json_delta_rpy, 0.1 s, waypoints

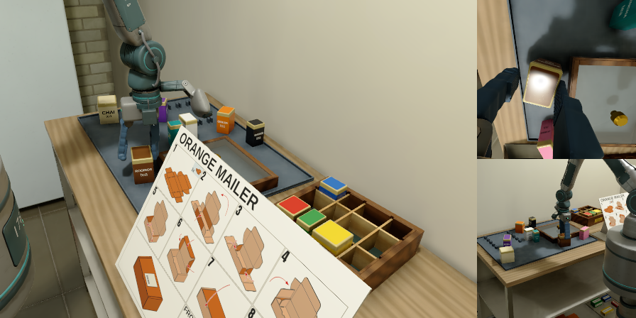R 463 182 71, 0 0 -100, 99 -13 0, 62. Base. Camera 295 -666 565, 38 77 -51, 91 -42 4

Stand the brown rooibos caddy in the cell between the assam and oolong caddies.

{"arm": {"position": {"x": -0.1, "y": -0.1, "z": 0.6}, "rotation": {"roll": 0.1, "pitch": -0.2, "yaw": 0.0}, "grip": 0.22}, "base": {"forward": -0.5, "left": -1.0, "turn_left": 0.0}}
